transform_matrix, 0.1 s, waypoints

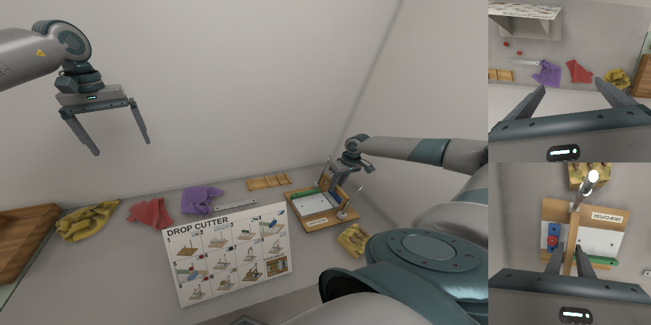R 398 -685 955, 0 0 -100, 22 98 0, 29. L 682 99 1285, 0 0 -100, 0 100 0, 128. Base. Camera 131 -42 1570, 68 -35 -64, -46 -89 0
right matrix: -0.976 0.217 -0.003 0.398 0.217 0.976 0.004 -0.685 0.004 0.003 -1.000 0.955; gripper: 0.029
left matrix: -1.000 0.000 -0.002 0.682 0.000 1.000 0.002 0.099 0.002 0.002 -1.000 1.285; gripper: 0.128
base: 0.000 0.000 0.000

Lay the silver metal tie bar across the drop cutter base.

right matrix: -0.978 0.209 -0.005 0.400 0.209 0.978 0.002 -0.680 0.005 0.001 -1.000 0.995
left matrix: -1.000 0.000 -0.001 0.682 0.000 1.000 0.001 0.099 0.001 0.001 -1.000 1.285
base: -0.001 0.000 0.000
